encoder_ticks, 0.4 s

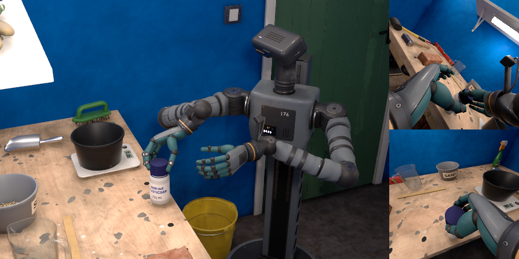R joints 87 42 -59 101 35 -114 124, 558 -252 1010, 61 11 -79, 18 -98 1, 46, tips 16 19 124, 21 77 125, 4 81 125, -13 76 122, -28 74 109. L joints 73 23 -69 111 8 -49 148, 510 -128 1049, 27 -96 -9, -96 -27 -8, 88, tips 15 5 124, 21 -98 125, 4 -98 126, -12 -99 122, -28 -99 105. Torso joints 594. Camera 1789 399 1868, -81 -35 -47, -39 92 0
3035,2522,1378,3193,2447,746,3456,46,16,19,124,21,77,125,4,81,125,-13,76,122,-28,74,109,2882,2311,1259,3313,2135,1486,3733,88,15,5,124,21,-98,125,4,-98,126,-12,-99,122,-28,-99,105,594

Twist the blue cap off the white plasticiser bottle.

3031,2532,1363,3203,2456,749,3470,31,18,68,102,20,49,118,5,63,121,-12,68,120,-28,74,109,2677,2141,1329,3105,1886,1668,3731,88,15,5,124,21,-99,125,4,-99,125,-13,-99,122,-28,-99,106,595
